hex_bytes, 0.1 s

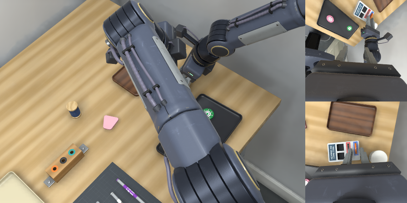R 0 882 667, -45 86 22, 44 0 90, 24. L 0 668 521, 38 89 27, 1 -29 96, 53. Camera 922, -8 84 54, 100 9 0

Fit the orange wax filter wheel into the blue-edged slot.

8297FF783800800800C8C80080080080080080085B
